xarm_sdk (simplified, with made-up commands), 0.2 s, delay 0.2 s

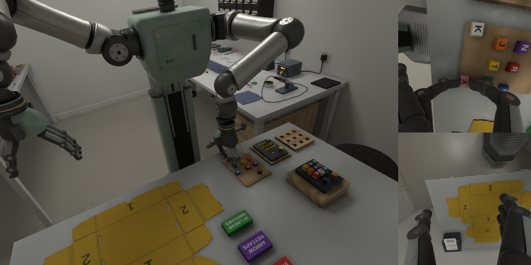R 420 -525 263, 0 0 -100, 0 100 0, 126, tips 0 -75 145, 23 74 147, 0 74 147, -23 74 147. L 437 9 13, 0 -1 -100, 100 7 0, 13, tips 0 16 129, 23 -102 129, 0 -14 131, -23 -103 129. Base. Camera 998 -339 603, -76 33 -56, 46 88 -10
right.set_servo_cartesian([420.1, -525.1, 262.6, 179.9, 0.0, -180.0])
right.set_gripper_position(850)
right.move_thumb(0.0, -75.3, 145.1)
right.move_index(23.0, 73.6, 146.7)
right.move_middle(0.0, 73.6, 146.7)
right.move_ring(-23.0, 73.6, 146.7)
left.set_servo_cartesian([437.2, 8.7, 13.0, 180.0, 0.3, 94.3])
left.set_gripper_position(88)
left.move_thumb(0.0, 16.4, 129.2)
left.move_index(23.0, -102.4, 129.0)
left.move_middle(0.0, -14.3, 130.9)
left.move_ring(-23.0, -102.7, 129.1)
base.move(0.0, 0.0, 0.0)

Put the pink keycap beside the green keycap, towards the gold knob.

right.set_servo_cartesian([420.2, -525.1, 262.6, 180.0, 0.0, -179.9])
left.set_servo_cartesian([437.4, 8.6, 13.2, 180.0, 0.3, 94.3])
left.set_gripper_position(0)
left.move_thumb(0.0, 12.4, 127.7)
left.move_index(23.0, -101.6, 129.7)
left.move_middle(0.0, -8.6, 129.0)
left.move_ring(-23.0, -101.7, 129.6)
